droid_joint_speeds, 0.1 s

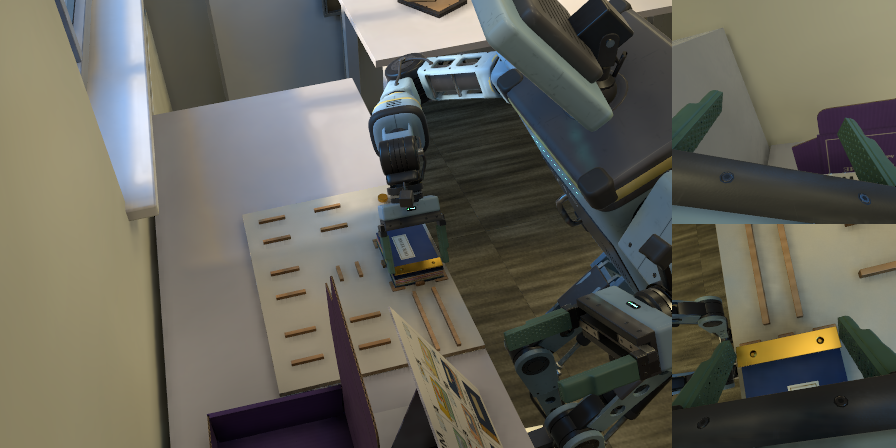R joints 86 53 -72 131 -100 61 -18, 379 -94 843, 2 59 -81, 100 -1 1, 97. L joints 49 64 42 136 -120 82 1, 430 464 1247, 99 7 -8, 3 -90 -44, 110. Torso joints 374. Base. Camera 693 872 1855, -12 -74 -66, -97 23 -8

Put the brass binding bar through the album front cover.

[-0.05, 0.00, -0.02, -0.03, -0.05, -0.03, -0.03, 0.20, 0.00, 0.00, 0.00, 0.00, 0.00, 0.00, 0.00, 0.00, 0.000, 0.000, 0.000, 0.00]
